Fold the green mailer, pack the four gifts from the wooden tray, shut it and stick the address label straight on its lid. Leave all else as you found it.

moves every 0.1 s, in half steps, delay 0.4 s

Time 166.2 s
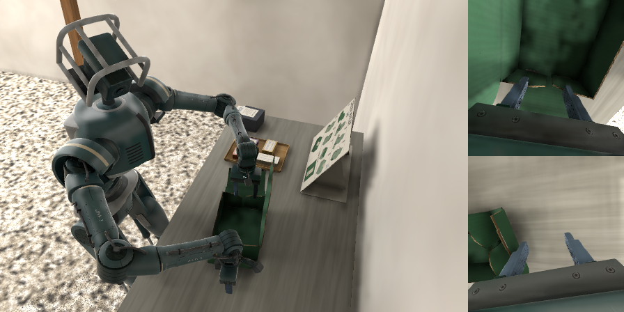C538 R503765428503599516484516403066e432698394 L517765522502600500401502517063e495707595

R509494540520500498500
R509494540521500496500
R510494543520500498500
R512492554514500499500
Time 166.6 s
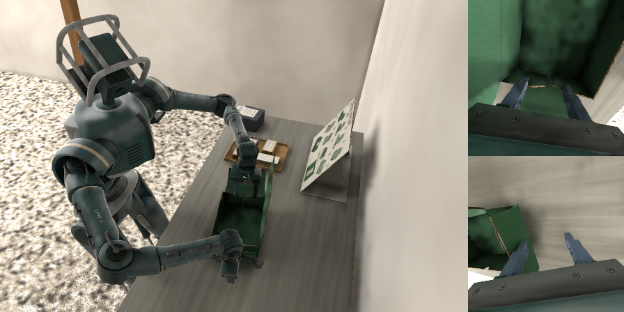C538 R504763437505595531485531406066e432699394 L517765522502600500401502517063e495707595

R514490566
R514496571
R514508566500500500490e532504524
R513524561e531508525
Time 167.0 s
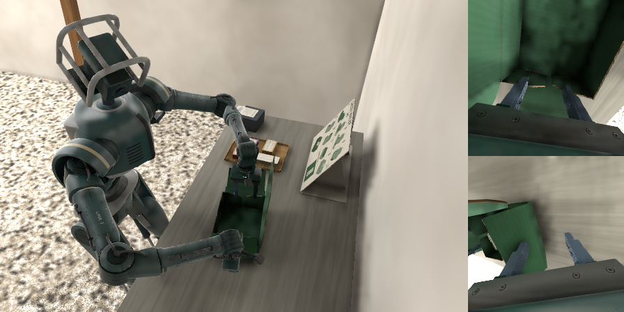C538 R506761446507589545486545412066e432701395 L517765522502600500401502517063e495707595

R511536553496500500500e530512527
R508542535483502497500e525506521
R504538521475506492500e522500518
R502530508477506491500e515496511
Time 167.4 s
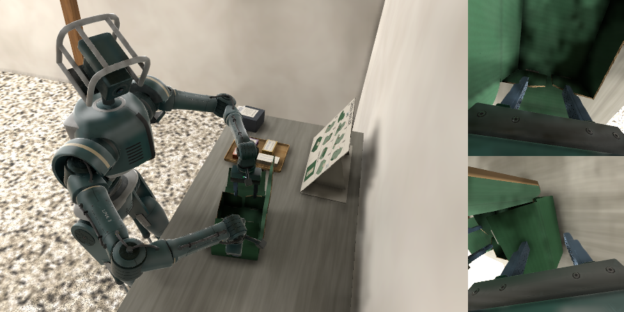C538 R508761461508588546486547413059e438703399 L517764522502600500401502517063e495707595

R502522501482504492500
R504520498482504492500
R502520497482502492500
R500520496481502493500
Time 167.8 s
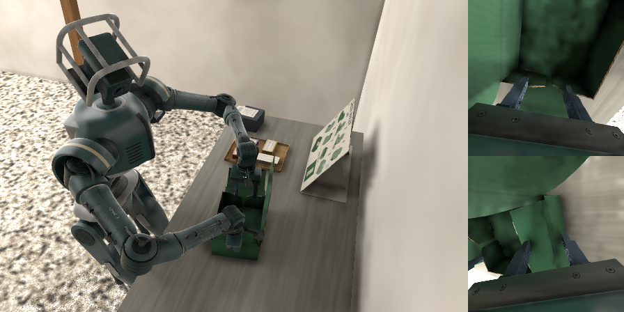C538 R509769468513593534485536408056e444704404 L517765522502600499402502517063e495707595

R501520494481502493500
R501520494483502493500
R502522492483502493500
R501522491482502492500
